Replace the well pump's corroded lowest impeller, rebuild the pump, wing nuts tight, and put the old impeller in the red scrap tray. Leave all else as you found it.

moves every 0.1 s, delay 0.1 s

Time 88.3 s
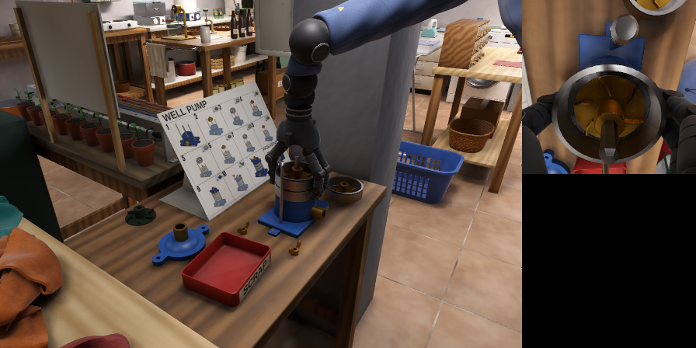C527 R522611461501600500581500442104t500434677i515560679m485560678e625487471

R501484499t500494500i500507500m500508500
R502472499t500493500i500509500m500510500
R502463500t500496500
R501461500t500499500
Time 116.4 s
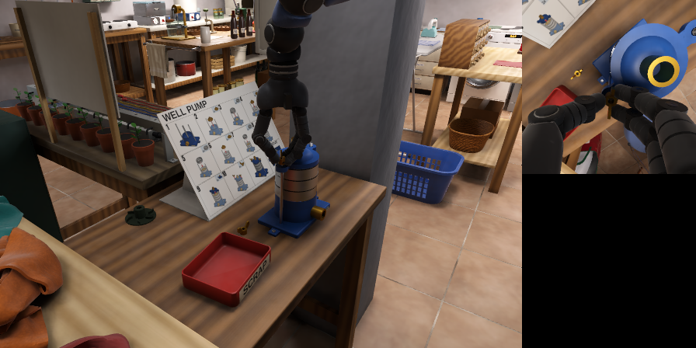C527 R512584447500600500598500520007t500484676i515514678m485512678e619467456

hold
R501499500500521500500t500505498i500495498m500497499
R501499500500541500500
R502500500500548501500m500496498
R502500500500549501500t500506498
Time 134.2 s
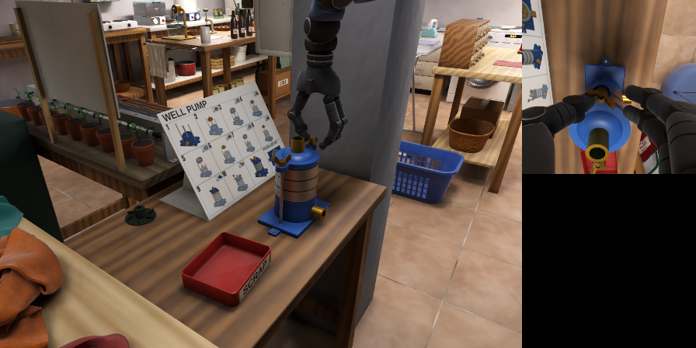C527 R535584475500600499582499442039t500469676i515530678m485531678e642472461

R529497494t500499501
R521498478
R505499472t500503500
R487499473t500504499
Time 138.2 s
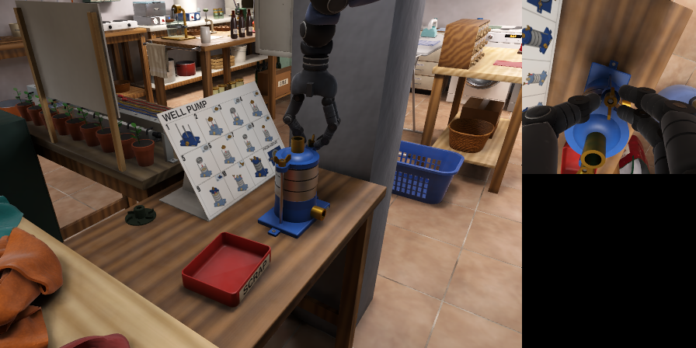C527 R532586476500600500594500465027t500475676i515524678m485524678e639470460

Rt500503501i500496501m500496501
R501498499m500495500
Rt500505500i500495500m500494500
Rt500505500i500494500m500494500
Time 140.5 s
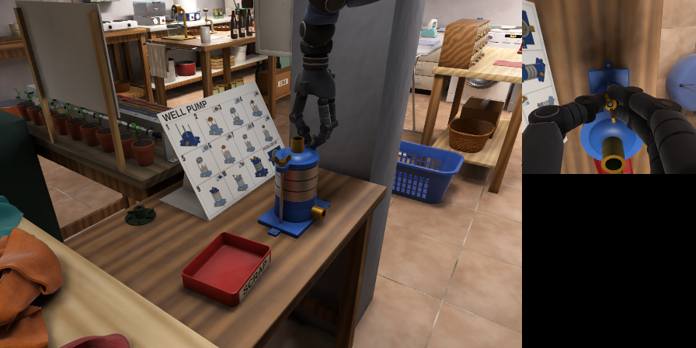C527 R533586477501600500565499424004t500485676i515504675m485518679e640474463

R500498498500494500500i500494497m500474488e497501501
Ri500492496m500473488
R498499497i500490495m500476490
hold
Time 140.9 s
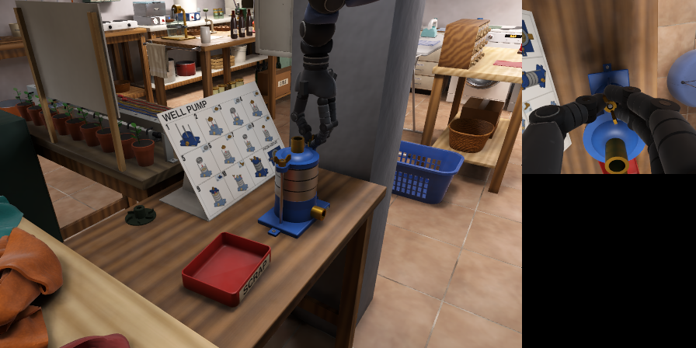C527 R533586478502600500569499428001t500486675i515503674m485517679e639474463

hold
R499499496500508501500
R499499497500516501500
R499499497500519501500e496500500
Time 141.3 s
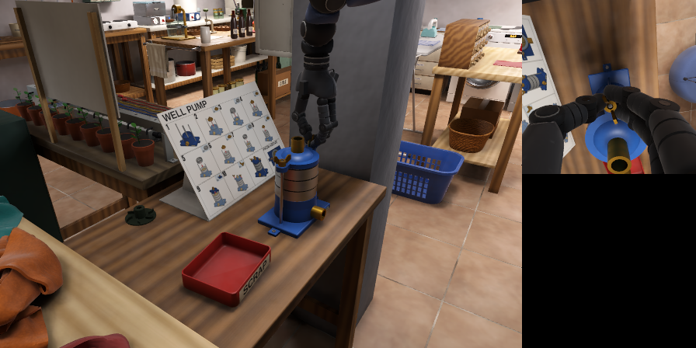C527 R534586478502600500561499421002t500486675i515502674m485519680e640475463

R498499497500518500500e495492494
R500499499500498500500i500491495m500473488e498504503
hold
R499499499
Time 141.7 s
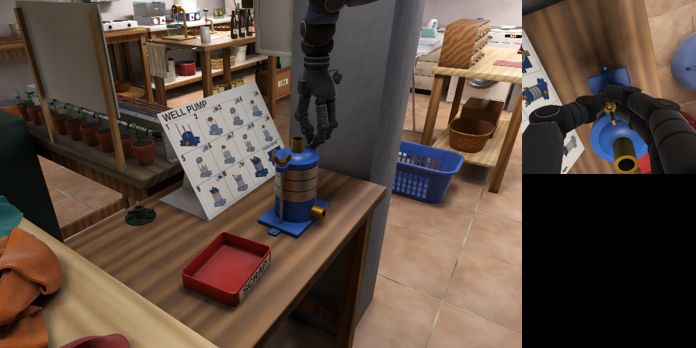C527 R534586478503600499557498418002t500487675i515503674m485519680e639474462

hold
hold
R499499498501509501500
R499499498501516501500e498499500
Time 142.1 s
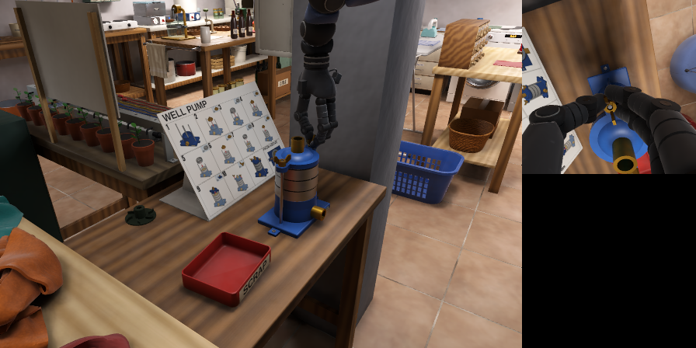C527 R534586478503600499556498417002t500487675i515503674m485519680e639474463

R499499499500519501500e497492495
R499499499500519501500
R499499499500496500500e498506504
Rt500521489i500488494
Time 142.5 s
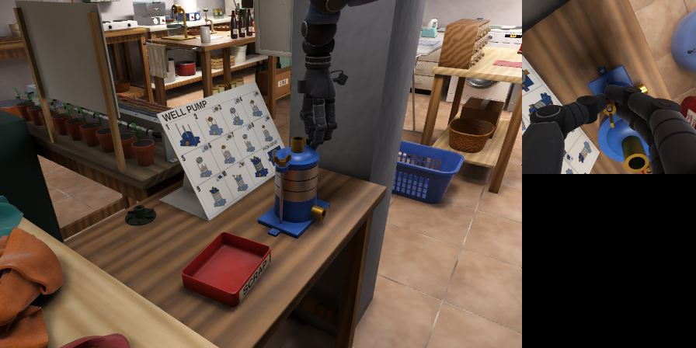C527 R535586478503600499538497407002t500488675i515504674m485520680e639471461

hold
Ri500486493
R498498498501501501500
R500499499500500500500
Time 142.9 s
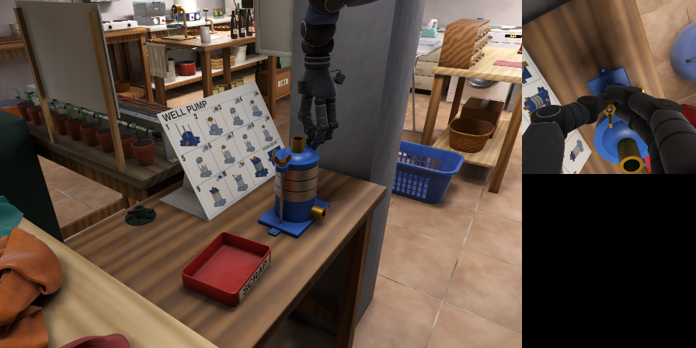C527 R535586478504600499546497411000t500489675i515505674m485519680e639472461

hold
hold
hold
R501498499500500500500
hold
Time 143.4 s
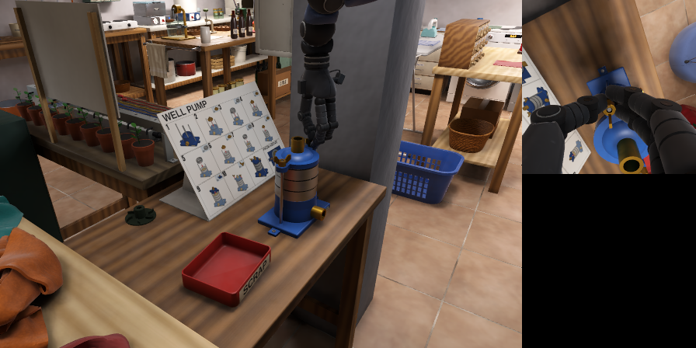C527 R535586478504600498546496411000t500489675i515504674m485518680e638472461

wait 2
Rt500518491i500488494m500477490
Rt500508496i500494497m500490496
Rt500499500i500501500m500501500
Rt500498500i500502500m500502500
Rt500498500i500503500m500503500
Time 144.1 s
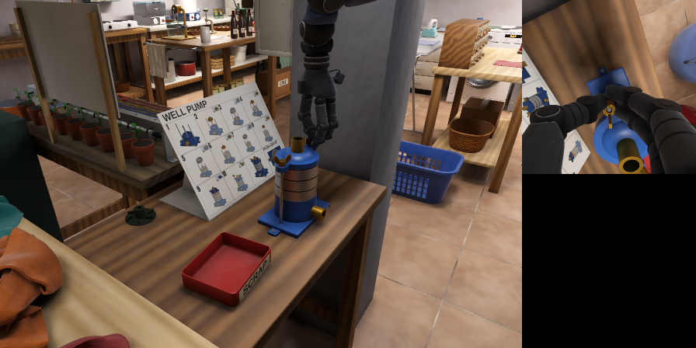C527 R535586478505600498546496411003t500487675i515505674m485519680e638472461

Rt500497500i500503500m500504500
Rt500490501i500514502m500507499
Rt500489501i500517503m500505499
R501499499t500492501i500513503m500502499
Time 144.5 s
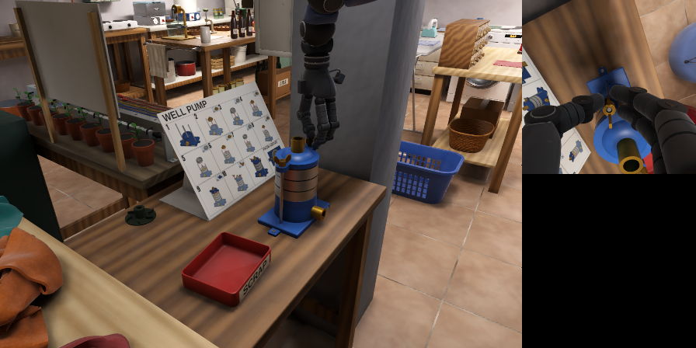C527 R535586478504600498546496411021t500478676i515517676m485525679e638472461

hold
hold
R498498498501498502500i500501500
R495499496501494503500i500501500
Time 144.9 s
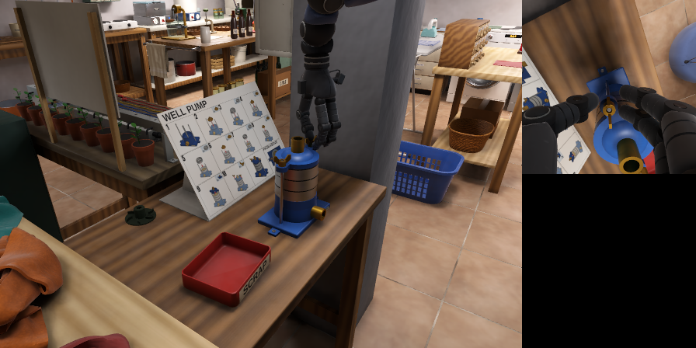C527 R535586478503600499547497412027t500475676i515523678m485525679e639472461

R495499495501491503500
R493499495501490503500
R494499496500493502500m500501500
R495499496
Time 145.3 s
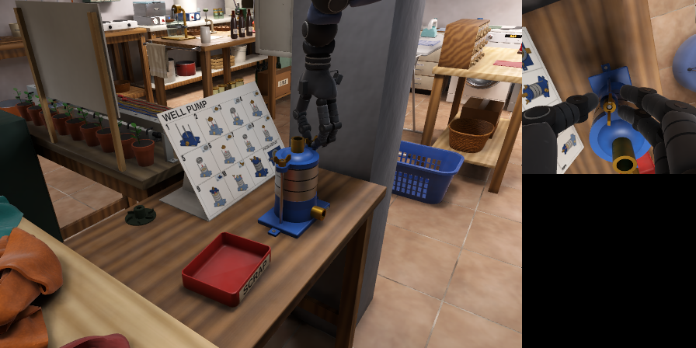C527 R534586477501600500558500419026t500475676i515524678m485523678e640472461

Rm500502500
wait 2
R497498497
R500497498m500502501
R501497498m500503501
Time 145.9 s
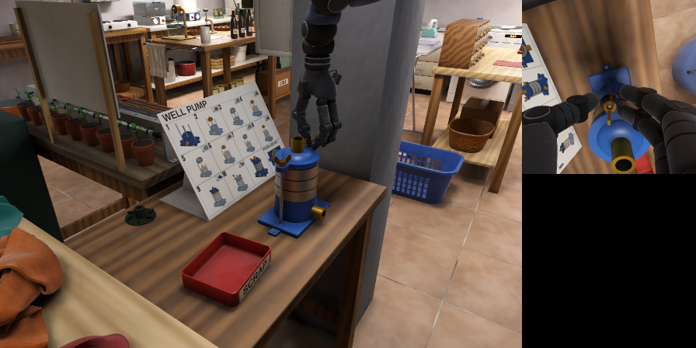C527 R534586477501600500559500419027t500475676i515524678m485524678e640471461

R500497498
R499497498
R498498499m500499500
R498499498
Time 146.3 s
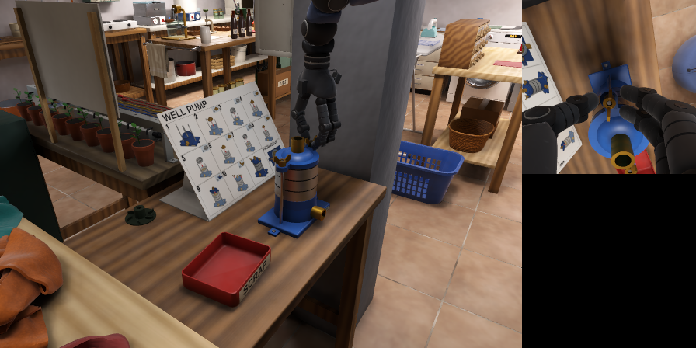C527 R533585477500600500558500419028t500475676i515524678m485526678e640472461

R497499497
hold
hold
Rt500501501i500499501m500498500
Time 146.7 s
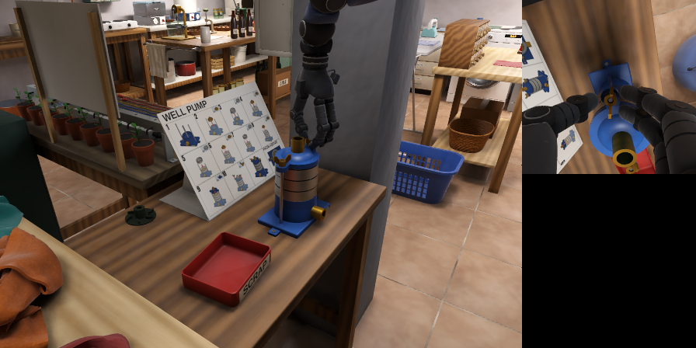C527 R532585476500600500558500419027t500475676i515524678m485525678e639472461

Rt500504501i500496501m500494500
Ri500495500
Rt500506500i500494500m500494500
Rt500506500i500494500m500494500
Rt500506500i500494500m500494500
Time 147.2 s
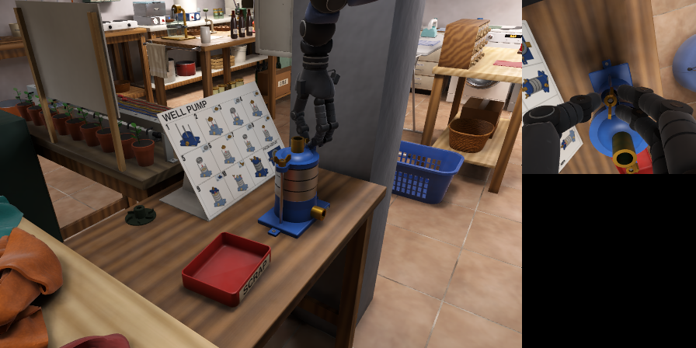C527 R532585476500600500558500419016t500480677i515519678m485518678e639472461

Rt500506500i500494500m500494500
Rt500501500i500494500m500494500
Rt500504498i500498499m500498499
Rt500514494i500490496m500491496
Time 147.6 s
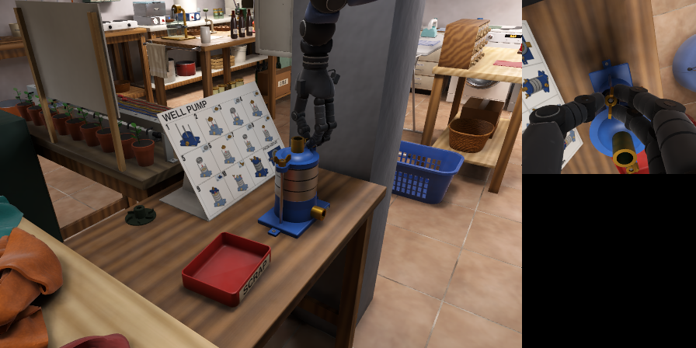C527 R532585476500600500558500419008t500483678i515514679m485513679e639472461

R500499499t500525488i500483492m500484492
Rt500529485i500479490m500479490
hold
Ri500479490m500479490
hold
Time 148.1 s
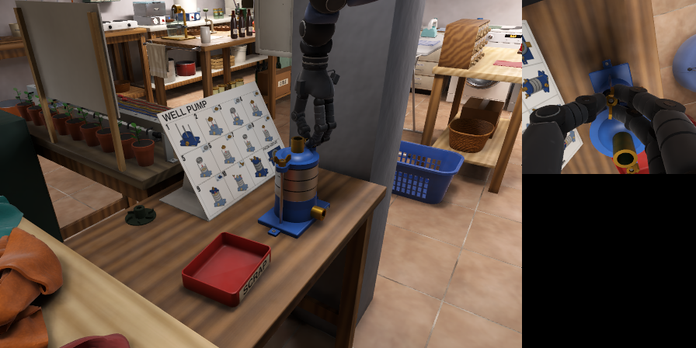C527 R532586477500600500558500419005t500485676i515513678m485512678e639472461

hold
R501498499500508500500
R501498499500516500500
R502498499500519500500
R502498499500519500500
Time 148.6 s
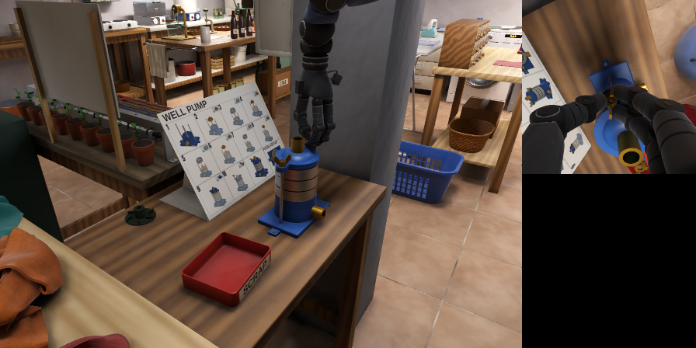C527 R532586477500600500542500409005t500485677i515512678m485513678e640474462

R501498499500519500500
R501498499500519500500
R502498499500518500500e498498499
R502498499500519500500e496490493
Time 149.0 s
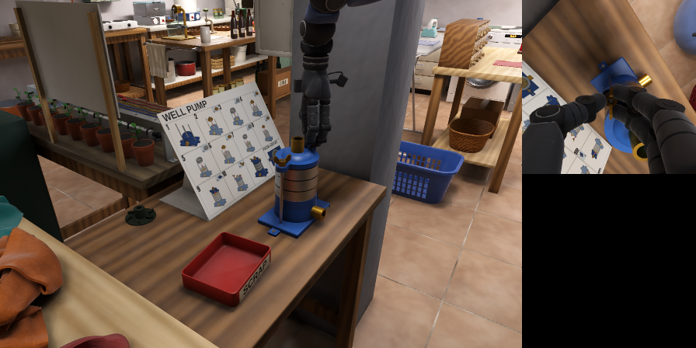C527 R532586477500600500516500401005t500485676i515512678m485513678e640474463

R502498498500519500500
R501498498500519500500
R502498499500519500500i500481491m500477489
R502498499500519500500
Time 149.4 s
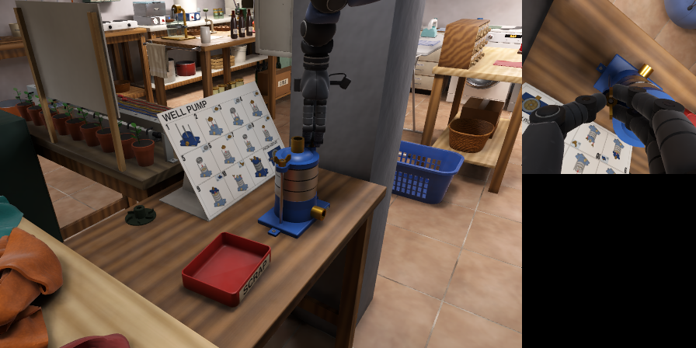C527 R532586477500600500491500400005t500485677i515511678m485513678e640473462

R502498498500518500500
R502498498500518500500
R502498498500519500500e498504503
R502498498500519500500e496495497
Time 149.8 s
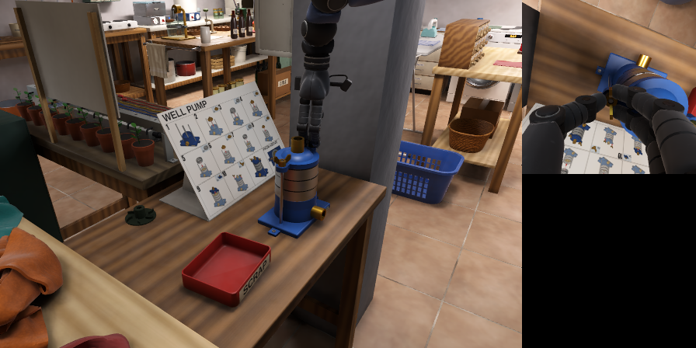C527 R533586477500600500461500408005t500485677i515511678m485513678e641476464

R502498498500518500500e495490493
R502498498500518500500
R502498498499519500500
R502498499499519500500
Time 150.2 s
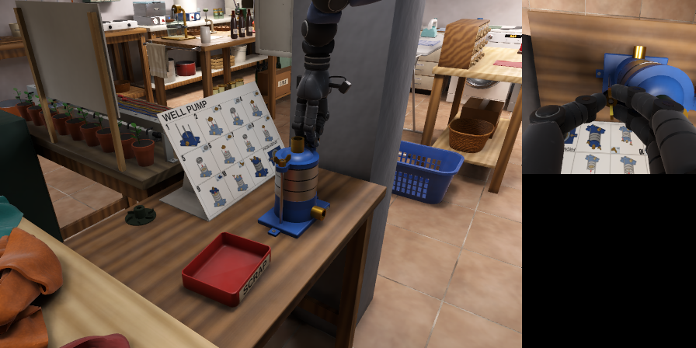C527 R533586477500600500437500422004t500485677i515510677m485514678e641474463

R502498498500519500500e498505504
R501498498500519500500i500483492m500474488
R501498498500518500500
R501499499500518500500e497498499
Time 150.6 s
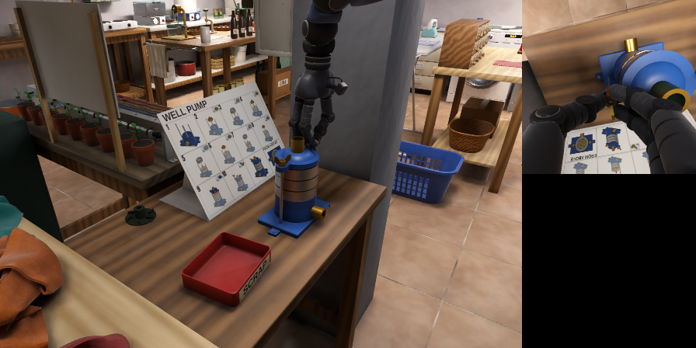C527 R533585476500600500418500442004t500486676i515507677m485517679e642476464

R501499499500519500500i500488493m500471486e495490493
R501499499500519500500
R500499500500493500500i500491496m500466484e499508506
Rt500524488i500493497m500464483
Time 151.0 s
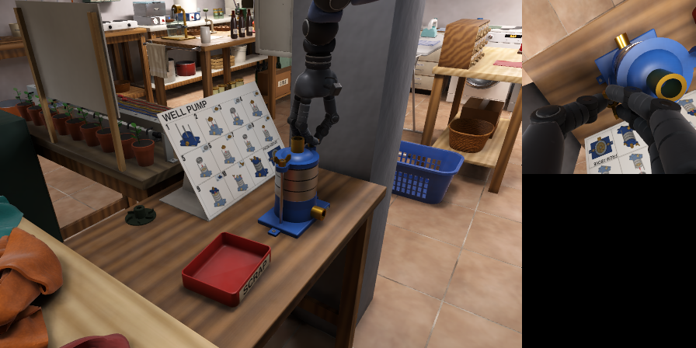C527 R533585476500600501412501452000t500490674i515505675m485519680e641473462

Rt500520490i500491496
hold
hold
R500501500500501501500t500511496i500494498m500480492
R500500500t500501500i500499500m500498500
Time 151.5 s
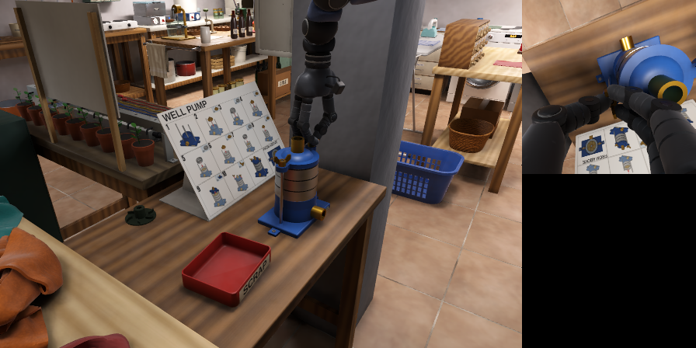C527 R533584476500600500414501448000t500491674i515506676m485518680e641474463

R500499500t500499500i500501500m500501500
R500498500t500498499i500503499m500502499
R500491499t500497500i500503500m500503499
R500481499t500492501i500510501m500505499
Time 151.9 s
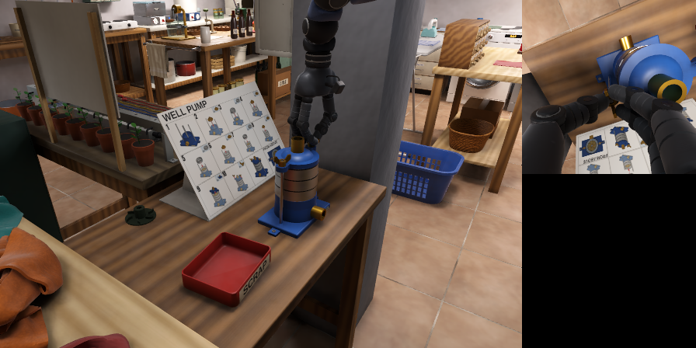C527 R533584476500600500414500449004t500488674i515509676m485521680e642473462

R501470499t500485502i500517502m500509499
R500464497500498500500m500506499
R496469492500491500500t500491501i500510501m500503499
R491480486500482500500m500500499
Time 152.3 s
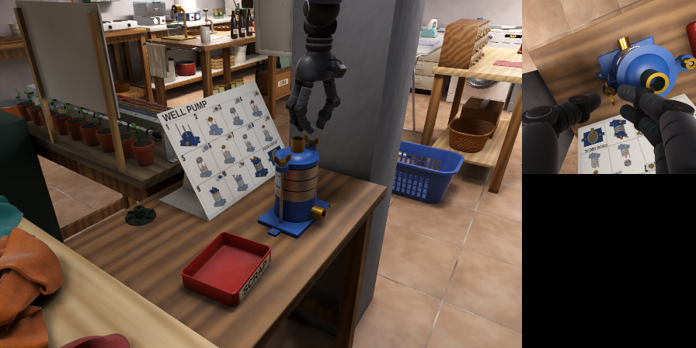C527 R533573476500600500415500448027t500475676i515523678m485528679e642469458

R487488483500476500500
R486493480500473500500
R486497479500473500500i500501500e484491493
R487499480500473500500t500499500
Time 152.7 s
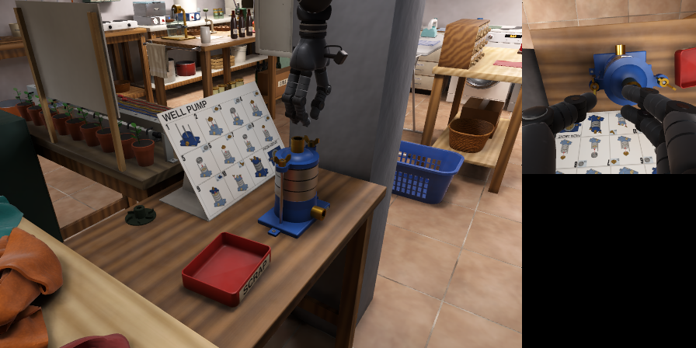C527 R527567468500600500440500420033t500472676i515527678m485528678e636462453

R486499479500472500500
R486501479499473500500
R486503480499473501500
R487504480500473501500
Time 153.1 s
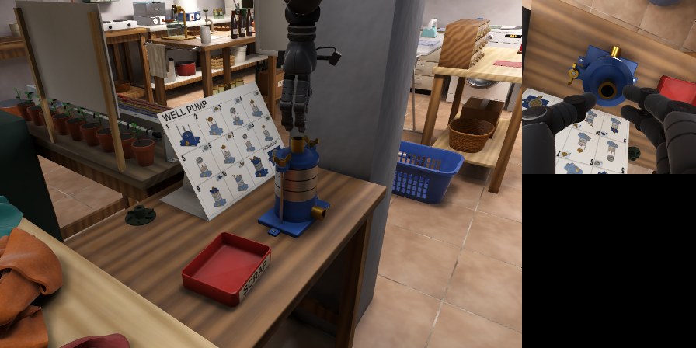C527 R520568459501600500478500402034t500471676i515527678m485528678e629459450

R487506480500473501500e484510508
R487510480500474500500e484516514
R489517483500477500500
R491521487500482500500
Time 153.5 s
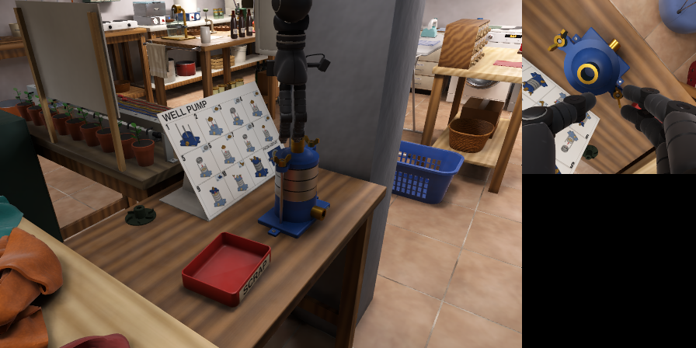C527 R514573451501600500518500402034t500471676i515527678m485528678e622462452

R496524491499490501500
R500525496
R502518500
R501511500t500503500i500496500m500495500
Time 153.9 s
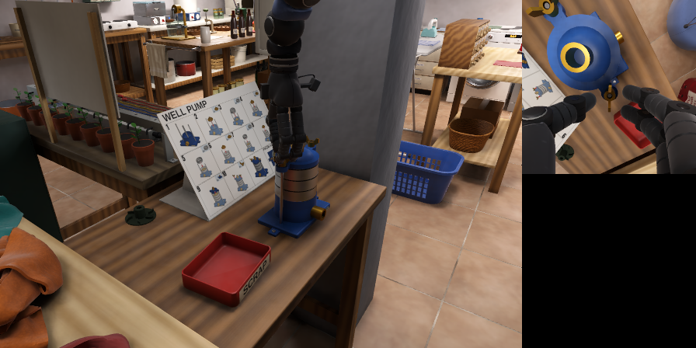C527 R512584448500600500531500405034t500471676i515527678m485528678e620467456

Rt500504500i500495500m500494500
Rt500504500i500495500
Rt500504500i500495500m500494500
Rt500504500i500495500m500494500
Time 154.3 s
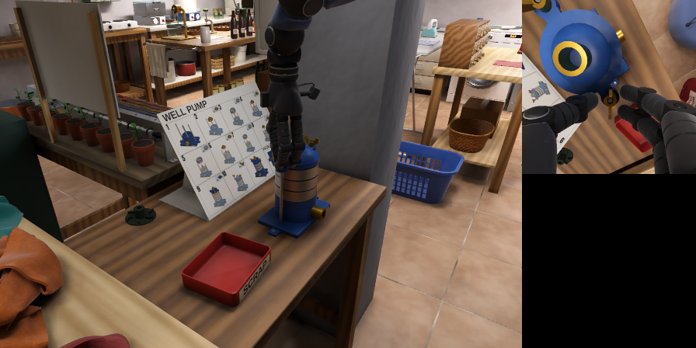C527 R512586448500600500531500405026t500474676i515523678m485523678e619467457

Rt500504500i500495500m500494500
Rt500504501i500495500m500494500
Rt500504501i500495500m500494500
Rt500505500i500495500m500494500
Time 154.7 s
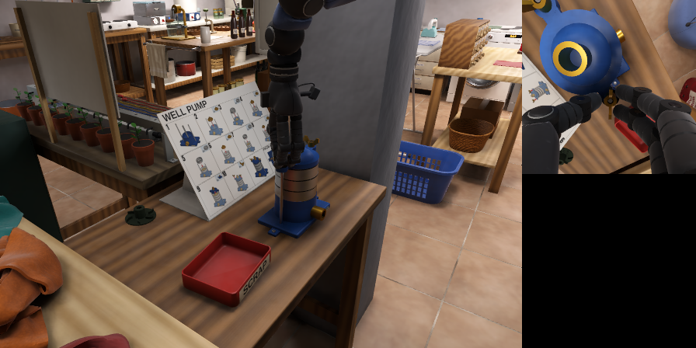C527 R512586448500600500531500405015t500479676i515517678m485516678e619467457

Rt500506500i500495500m500497500
Rt500501500i500495500m500499499
Rt500502499i500499500m500497499
Rt500511495i500492497m500489496
Rt500521490i500485493m500481492
Rt500522490i500484493m500481492
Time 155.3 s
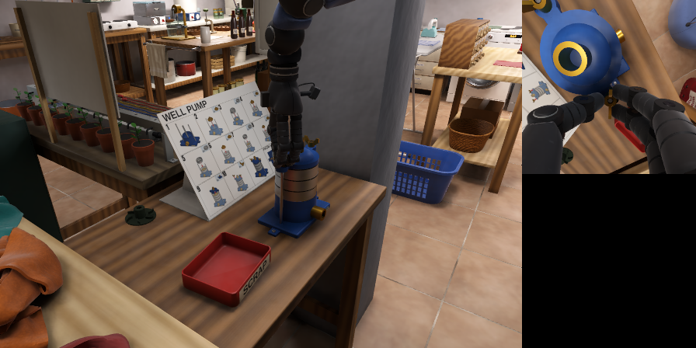C527 R512586448500600500531500405005t500484676i515511678m485512678e619467457

Rt500522490i500484493
Rt500524488i500483491m500479490
Rt500526486i500480490m500477489
hold
R501499499501501500500
R502499499501508500500t500526487
R502499499500515500500
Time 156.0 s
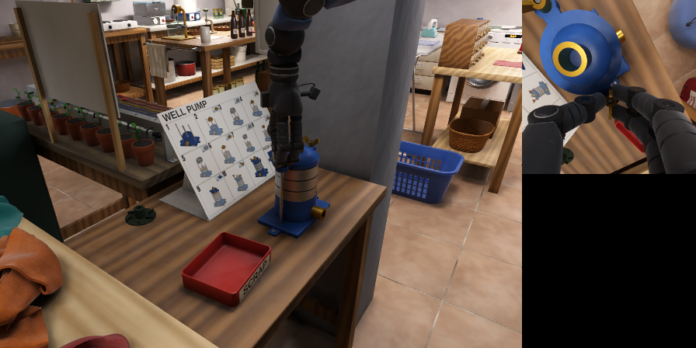C527 R512586448500600500526500404005t500484676i515511677m485512678e619468457

R502499500500518500500
R502499500500519500500i500483492
R501499499500519500500m500474488
R501500500500519499500i500486493m500472487
